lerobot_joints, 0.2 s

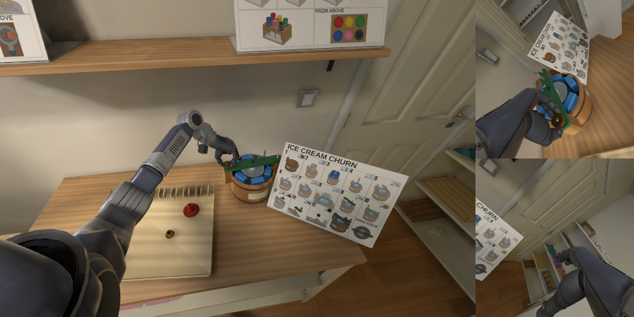R joints 105 84 -58 139 58 -85 43, 357 -401 1279, 26 -33 -91, 89 -29 36, 96, tips 15 -12 123, 21 106 124, 4 106 125, -13 107 122, -28 104 102. L joints 32 60 -48 54 70 -79 -56, 621 214 1047, 1 1 -100, -49 87 1, 21, tips 13 -29 124, 24 -65 126, 6 -64 125, -10 -40 58, -21 -40 53. Torso joints 732. Base. Camera 113 22 1598, 69 20 -69, 28 -96 0
{"right_j1.pos": 105.4, "right_j2.pos": 83.7, "right_j3.pos": -58.2, "right_j4.pos": 139.1, "right_j5.pos": 58.0, "right_j6.pos": -85.1, "right_j7.pos": 42.5, "right_grip.pos": 100, "right_thumb_x.pos": 14.9, "right_thumb_y.pos": -12.0, "right_thumb_z.pos": 123.1, "right_index_x.pos": 21.1, "right_index_y.pos": 105.6, "right_index_z.pos": 124.2, "right_middle_x.pos": 4.0, "right_middle_y.pos": 106.3, "right_middle_z.pos": 125.3, "right_ring_x.pos": -12.5, "right_ring_y.pos": 106.7, "right_ring_z.pos": 121.6, "right_little_x.pos": -28.1, "right_little_y.pos": 104.4, "right_little_z.pos": 102.2, "left_j1.pos": 32.4, "left_j2.pos": 59.5, "left_j3.pos": -47.6, "left_j4.pos": 54.3, "left_j5.pos": 70.2, "left_j6.pos": -78.5, "left_j7.pos": -56.3, "left_grip.pos": 22, "left_thumb_x.pos": 12.6, "left_thumb_y.pos": -28.7, "left_thumb_z.pos": 124.2, "left_index_x.pos": 23.9, "left_index_y.pos": -64.6, "left_index_z.pos": 126.2, "left_middle_x.pos": 5.9, "left_middle_y.pos": -64.2, "left_middle_z.pos": 125.0, "left_ring_x.pos": -9.6, "left_ring_y.pos": -40.2, "left_ring_z.pos": 58.3, "left_little_x.pos": -21.2, "left_little_y.pos": -40.0, "left_little_z.pos": 52.6, "t1.pos": 732.2, "forward.pos": 0.0, "left.pos": 0.0, "turn_left.pos": 0.0}

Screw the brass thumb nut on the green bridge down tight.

{"right_j1.pos": 105.5, "right_j2.pos": 83.7, "right_j3.pos": -58.1, "right_j4.pos": 139.1, "right_j5.pos": 58.1, "right_j6.pos": -85.1, "right_j7.pos": 42.4, "right_grip.pos": 100, "right_thumb_x.pos": 14.9, "right_thumb_y.pos": -12.0, "right_thumb_z.pos": 123.1, "right_index_x.pos": 21.1, "right_index_y.pos": 105.6, "right_index_z.pos": 124.3, "right_middle_x.pos": 3.9, "right_middle_y.pos": 106.3, "right_middle_z.pos": 125.3, "right_ring_x.pos": -12.6, "right_ring_y.pos": 106.7, "right_ring_z.pos": 121.6, "right_little_x.pos": -28.2, "right_little_y.pos": 104.3, "right_little_z.pos": 102.2, "left_j1.pos": 25.4, "left_j2.pos": 67.1, "left_j3.pos": -46.2, "left_j4.pos": 36.1, "left_j5.pos": 78.1, "left_j6.pos": -88.5, "left_j7.pos": -82.4, "left_grip.pos": 6, "left_thumb_x.pos": 15.2, "left_thumb_y.pos": -40.9, "left_thumb_z.pos": 121.2, "left_index_x.pos": 23.2, "left_index_y.pos": -54.6, "left_index_z.pos": 123.2, "left_middle_x.pos": 5.9, "left_middle_y.pos": -59.4, "left_middle_z.pos": 123.2, "left_ring_x.pos": -9.6, "left_ring_y.pos": -40.9, "left_ring_z.pos": 56.8, "left_little_x.pos": -21.1, "left_little_y.pos": -40.6, "left_little_z.pos": 51.9, "t1.pos": 732.1, "forward.pos": -0.1, "left.pos": 0.0, "turn_left.pos": 0.0}
